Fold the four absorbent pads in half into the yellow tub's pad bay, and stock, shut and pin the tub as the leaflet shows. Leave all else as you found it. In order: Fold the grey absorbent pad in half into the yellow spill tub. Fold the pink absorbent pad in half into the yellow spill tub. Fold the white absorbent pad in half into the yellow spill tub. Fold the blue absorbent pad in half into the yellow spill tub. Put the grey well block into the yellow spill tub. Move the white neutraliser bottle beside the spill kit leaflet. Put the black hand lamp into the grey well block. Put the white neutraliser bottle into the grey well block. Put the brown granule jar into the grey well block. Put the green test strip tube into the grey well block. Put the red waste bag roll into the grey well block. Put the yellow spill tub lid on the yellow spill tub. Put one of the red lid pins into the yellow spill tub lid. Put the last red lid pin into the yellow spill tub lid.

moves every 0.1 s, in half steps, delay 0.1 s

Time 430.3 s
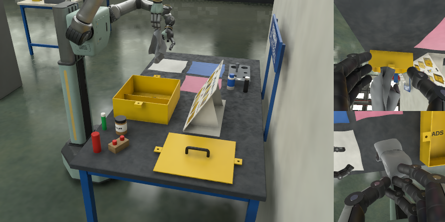C530 R487631760500600500471500404000t500494644i523522646m500511647r477497645e415559721 L498681804485564425598500480060t500540645i523462646m500462647r477462646e444620901

R501522494500500500500
R501380496
R491458504
R485610505
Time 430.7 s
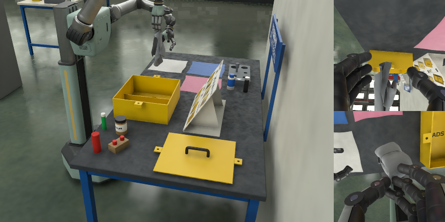C530 R488631760501600500471500404000t500494644i523522646m500511647r477497645e417560720 L499681804484564425598500479060t500540645i523462646m500462647r477462646e444620901

R499542494
R508390492
R496398501
R486498509
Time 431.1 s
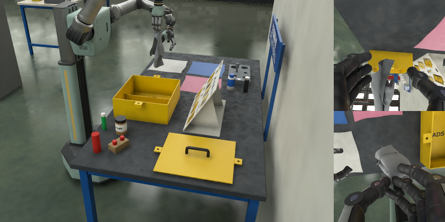C530 R488630759500600500471500404000t500494644i523522646m500511647r477497645e417560719 L499681803484564425598500479060t500540645i523462646m500462647r477462646e444620901

R494532501
hold
R499502494
hold
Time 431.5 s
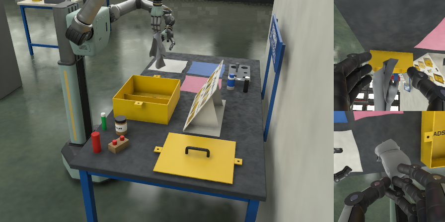C530 R487634760500600500471500404000t500494644i523522646m500511647r477497645e418561719 L499681804485564425598500480060t500540645i523462646m500462647r477462646e444620901

hold
hold
hold
R498500498
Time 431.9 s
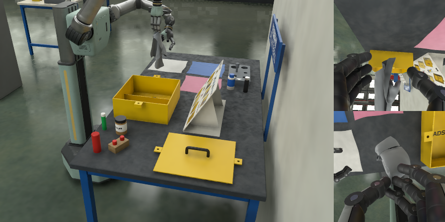C530 R487634760500600500471500404000t500494644i523522646m500511647r477497645e418560718 L498681804485564425598500480060t500540645i523462646m500462647r477462646e444620901

hold
hold
hold
hold
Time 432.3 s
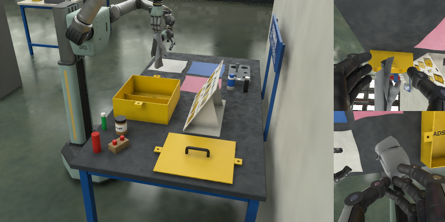C530 R487634760500600500471500404000t500494644i523522646m500511647r477497645e418561719 L498681804485564425598500480060t500540645i523462646m500462647r477462646e444620901

hold
hold
hold
hold
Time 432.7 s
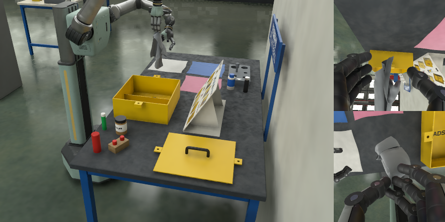C530 R487634760500600500471500404000t500494644i523522646m500511647r477497645e418560719 L498681804485564425598500480060t500540645i523462646m500462647r477462646e444620901

hold
hold
hold
hold
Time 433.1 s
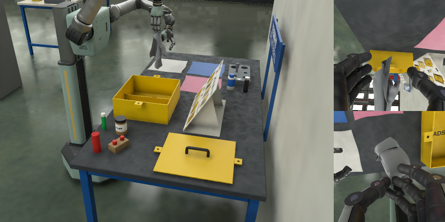C530 R487634760500600500471500404000t500494644i523522646m500511647r477497645e418560719 L498681804485564425598500480060t500540645i523462646m500462647r477462646e444620901

hold
hold
hold
hold
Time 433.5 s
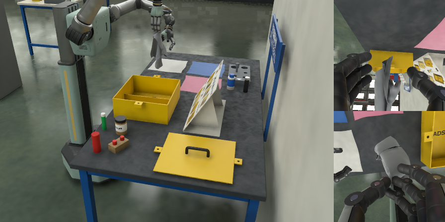C530 R487634760500600500471500404000t500494644i523522646m500511647r477497645e418560719 L498681804485564425598500480060t500540645i523462646m500462647r477462646e444620901

hold
hold
hold
hold
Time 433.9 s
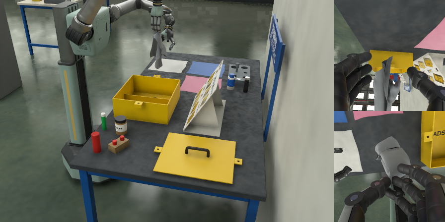C530 R487634760500600500471500404000t500494644i523522646m500511647r477497645e418560719 L498681804485564425598500480060t500540645i523462646m500462647r477462646e444620901

hold
hold
hold
hold
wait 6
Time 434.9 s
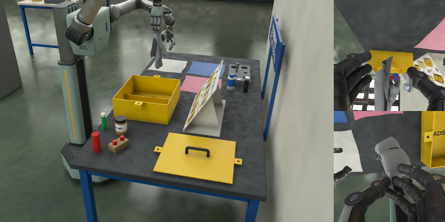C530 R487634760500600500471500404000t500494644i523522646m500511647r477497645e418560719 L498681804485564425598500480060t500540645i523462646m500462647r477462646e444620901

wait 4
R497498497500506500500
R497498497500516500500
R496500499500528500500
R498500500500540498500
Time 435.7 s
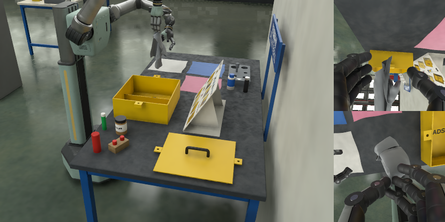C530 R487634760500600500466500406000t500494644i523522646m500511647r477497645e418561718 L498681804485564425598500480060t500540645i523462646m500462647r477462646e444620901

R498498498500546498500
R497498497500548500500
R497498497500548500500
R496498499500548500500e503502507
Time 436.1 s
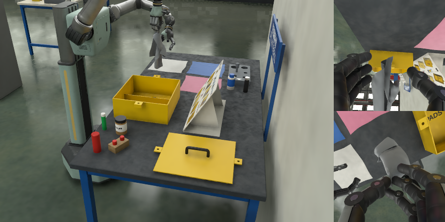C530 R487634760500600500438500422000t500494644i523522646m500511647r477497645e420562717 L498681804485564425598500480060t500540645i523462646m500462647r477462646e444620901

R496498499500550500500
R496498499498548500500e503504507
R497500497500548500500e501500506
R497500497500548500500
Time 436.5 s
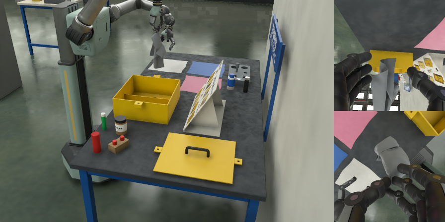C530 R487634760500600500414500450000t500494644i523522646m500511647r477497645e421563717 L498681804485564425598500480060t500540645i523462646m500462647r477462646e444620901

R497498497500548500500e501500504
R497498497500548500500
R497500497500548500500e501502506
R498500500500548498500
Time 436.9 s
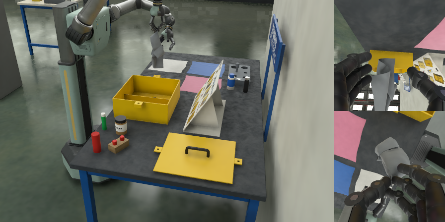C530 R487634760500600500401500484000t500494644i523522646m500511647r477497645e421562717 L498681804485564425598500480060t500540645i523462646m500462647r477462646e444620901

R496498499498548498500e503502505
R497498497500548500500e501500506
R497498497500546500500
R497498497500542500500e505504505
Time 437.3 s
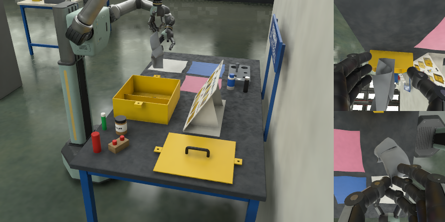C530 R487634760500600500402500521000t500494644i523522646m500511647r477497645e420562717 L498681804485564425598500480060t500540645i523462646m500462647r477462646e444620901

R496500499500532500500
R496500499500522500500e499500506
hold
R497498497
